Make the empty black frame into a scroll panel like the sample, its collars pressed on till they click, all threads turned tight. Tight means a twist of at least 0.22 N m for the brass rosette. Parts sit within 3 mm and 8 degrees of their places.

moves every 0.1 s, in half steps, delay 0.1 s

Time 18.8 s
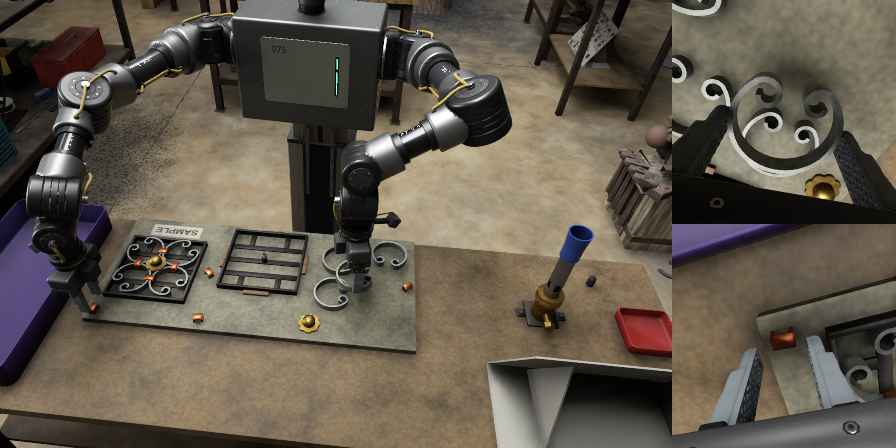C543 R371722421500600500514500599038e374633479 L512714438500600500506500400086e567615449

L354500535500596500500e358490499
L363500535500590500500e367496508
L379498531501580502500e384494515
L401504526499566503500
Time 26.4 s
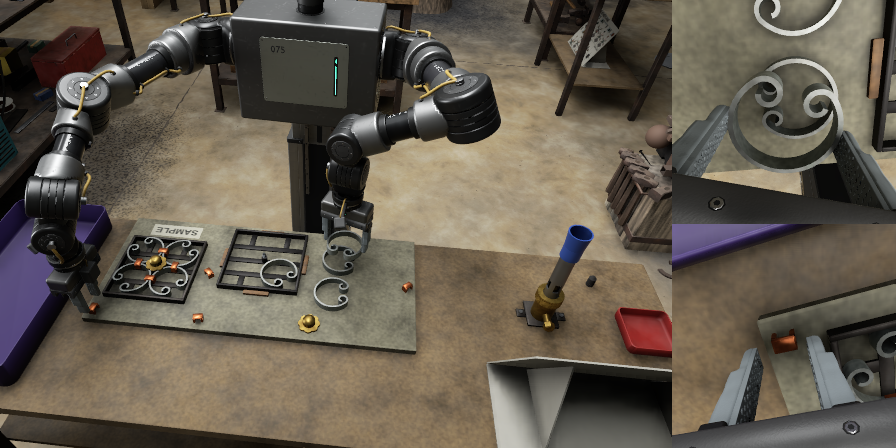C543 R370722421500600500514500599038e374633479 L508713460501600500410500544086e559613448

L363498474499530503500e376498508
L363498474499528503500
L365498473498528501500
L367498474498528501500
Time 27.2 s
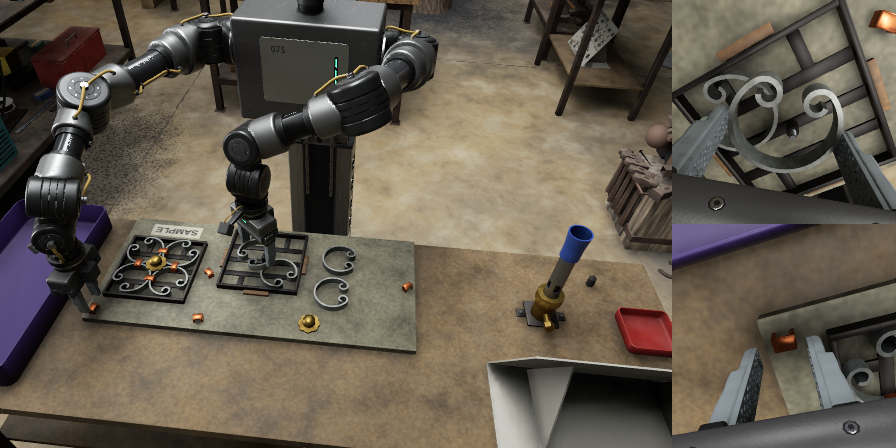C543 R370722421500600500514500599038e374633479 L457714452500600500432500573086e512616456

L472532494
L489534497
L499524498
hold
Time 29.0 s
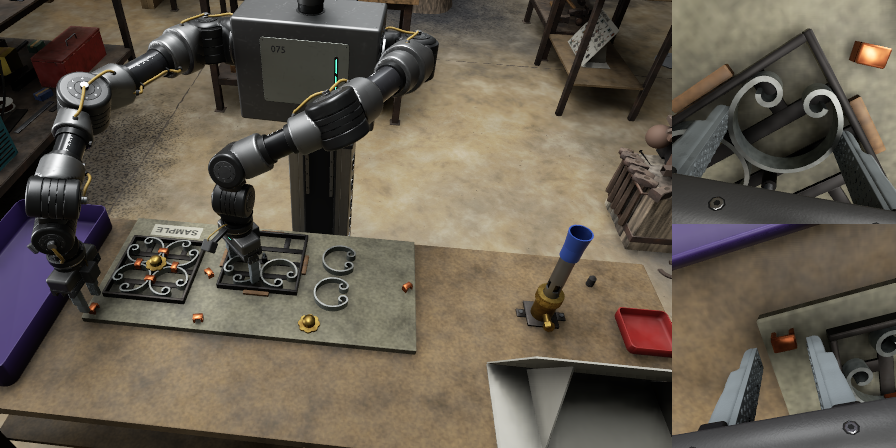C543 R371722421500600500514500599038e374633479 L450726450499600500436500577086e504626459

hold
L500500500500500500510
L500500500500500500508
hold
hold
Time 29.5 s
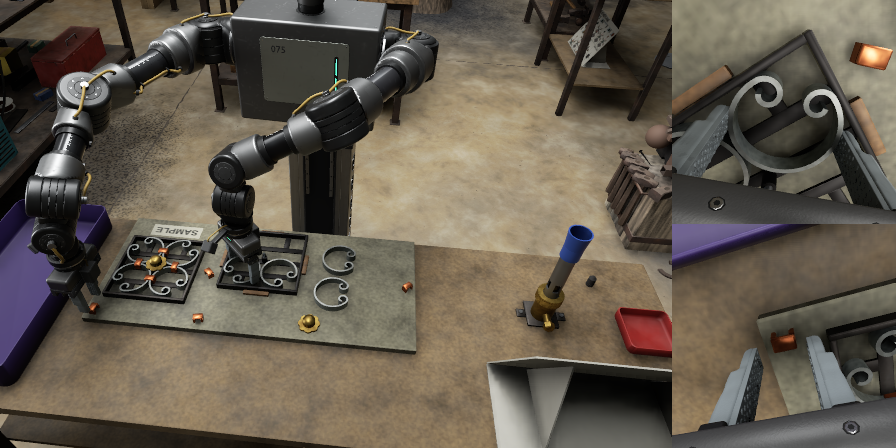C543 R371722421500600500514500599038e374633479 L450726450499600500436500577091e504626459

L501500502
hold
L501494502
L502470499
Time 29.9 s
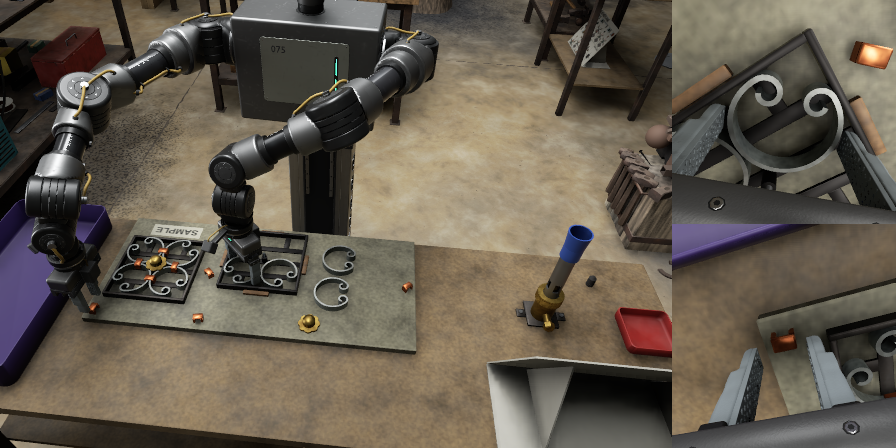C543 R371722421500600500514500599038e374633479 L450726450499600500436500577094e504626459

L510446497500504500500
L549442486500520500503
L593454475500538500504e580438472
L626474462502550499500
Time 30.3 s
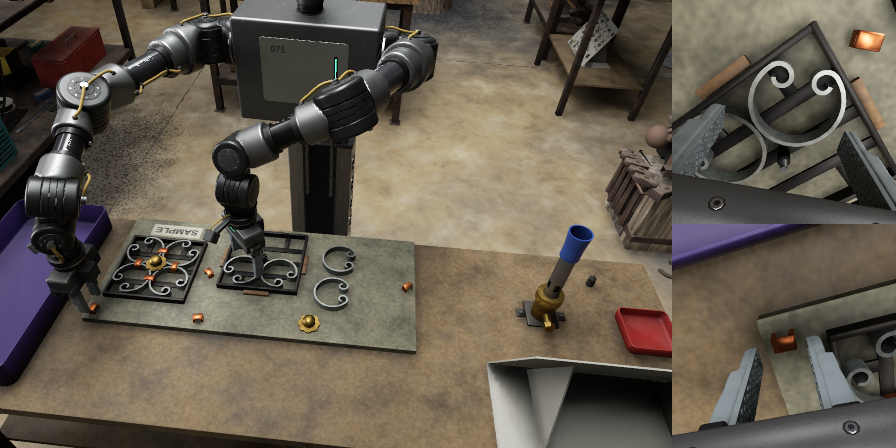C543 R370722421500600500514500599038e374633479 L456717449500600500442500582095e508620457

L641490459502554499503
L643500459502556499500
L640502461500556500500
L632506463500554500500e614494486
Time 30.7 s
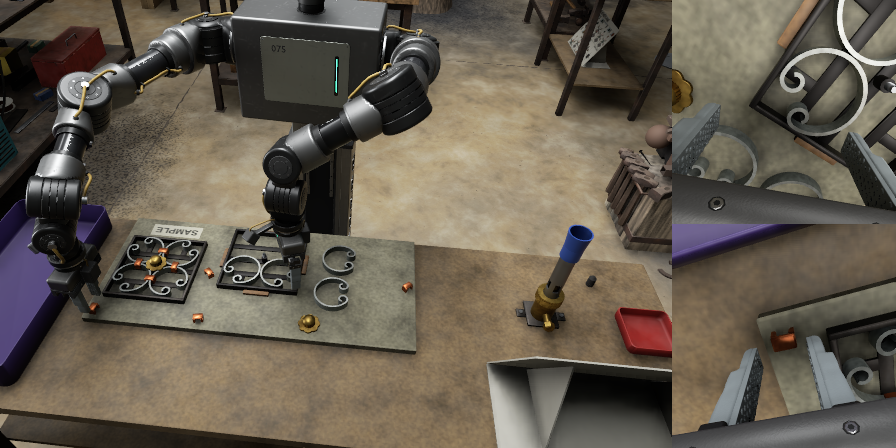C543 R371722421500600500514500599038e374633479 L479715442500600500471500596101e530611451

L620512467500548500500e605506490
L581526478500532500500e568522492
L541534488500516500500e532532492
L512528496e508528494
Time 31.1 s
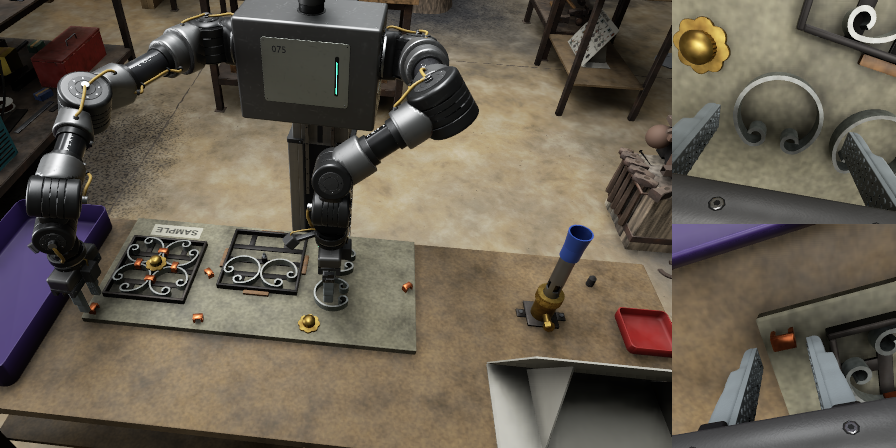C543 R371722421500600500514500599038e374633479 L502719435499600500503500600101e550611448

Le501514497
hold
hold
hold
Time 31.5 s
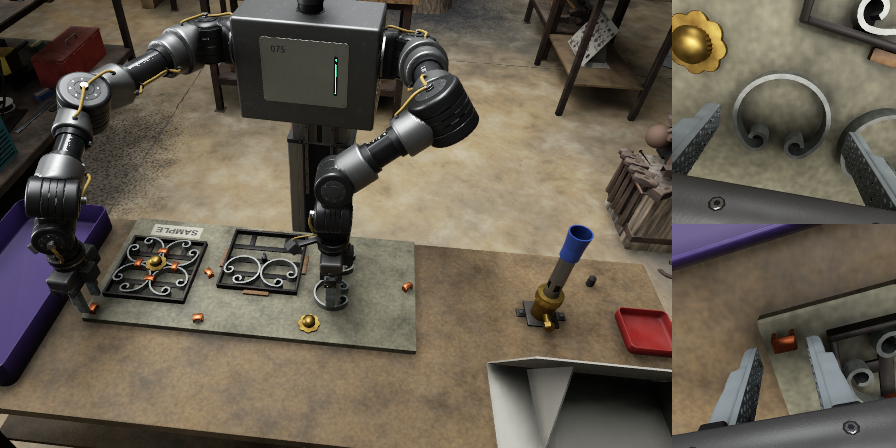C543 R370722421500600500514500599038e374633479 L503721434500600500504500600101e551615448

hold
L497514499
L497526499500502500496
L498534501
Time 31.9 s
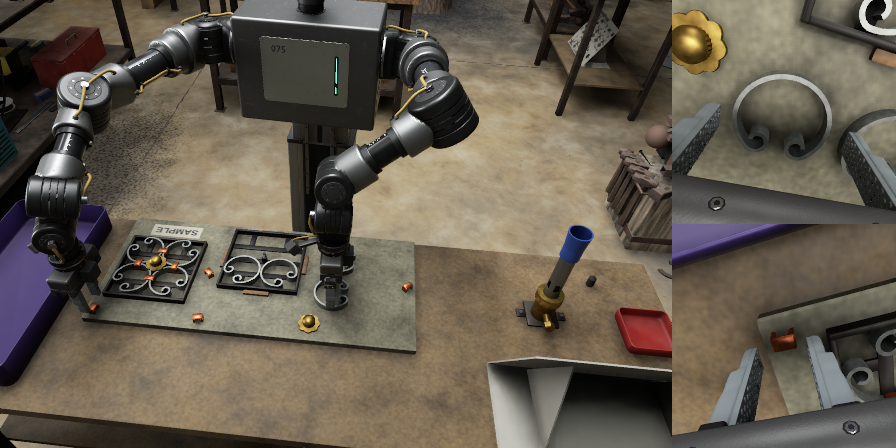C543 R371722421500600500514500599038e374633479 L503723434500600500504500600101e551615448

L500528500
L500518500
L500506500500500500478
hold
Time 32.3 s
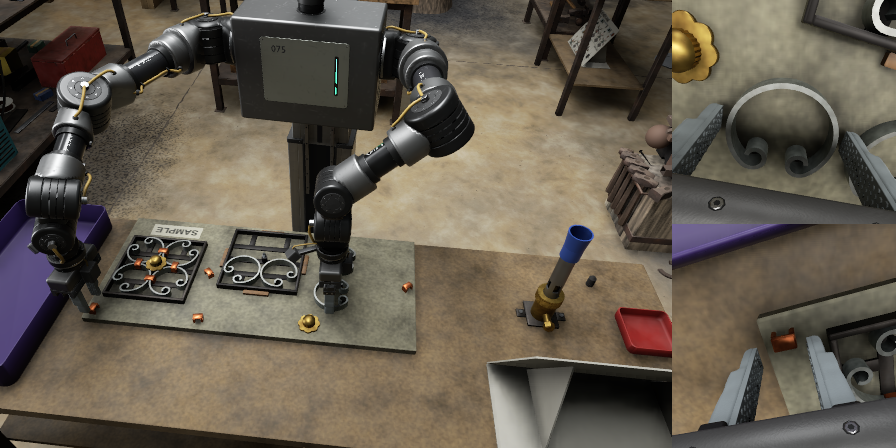C543 R371722421500600500514500599038e374633479 L502727434500600500505500600097e550619447

hold
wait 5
L500496500
L500476500
L497452504500498500500
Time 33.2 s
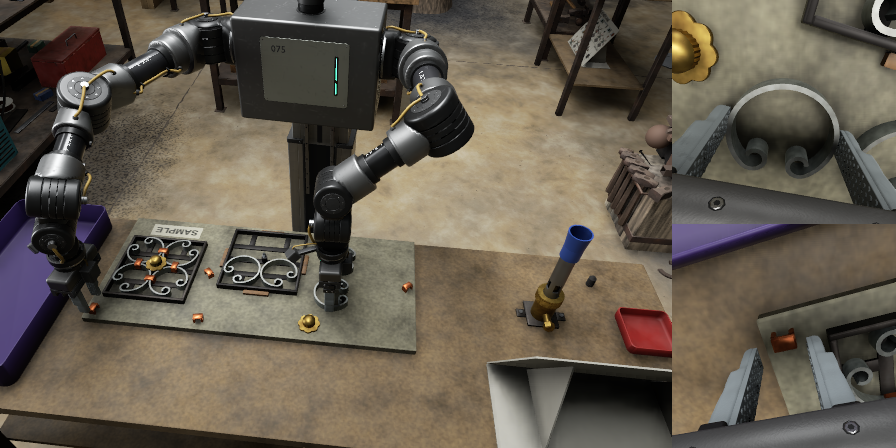C543 R371722421500600500514500599038e374633479 L502727434500600500505500600086e550619447

L481432524500486500500
L460426548500470500500
L435448574499456498500
L421476591501444497500
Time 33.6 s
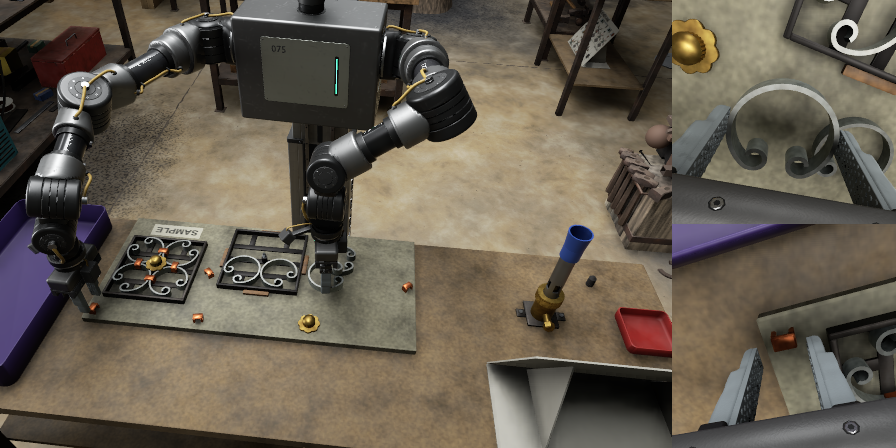C543 R371722421500600500514500599038e374633479 L498715440499600500492500600086e550612448

L412496600502440499500
L413500597500440500500e414512508
L425500586500448500500e418512511
L440502572500456500500e432508513
